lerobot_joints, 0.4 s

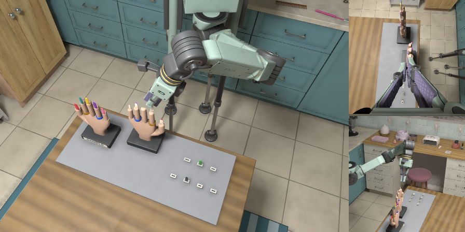R joints -27 107 57 85 56 104 37, 645 -232 277, -16 -38 -91, -93 38 1, 2. Torso joints 618. Camera 1144 -201 919, -57 4 -82, 6 100 1
{"j1.pos": -26.7, "j2.pos": 106.7, "j3.pos": 57.4, "j4.pos": 85.0, "j5.pos": 55.7, "j6.pos": 104.0, "j7.pos": 37.0, "grip.pos": 1, "t1.pos": 618.4}

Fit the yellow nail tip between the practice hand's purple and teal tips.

{"j1.pos": -26.5, "j2.pos": 106.6, "j3.pos": 57.2, "j4.pos": 85.4, "j5.pos": 55.8, "j6.pos": 103.8, "j7.pos": 37.3, "grip.pos": 0, "t1.pos": 618.5}
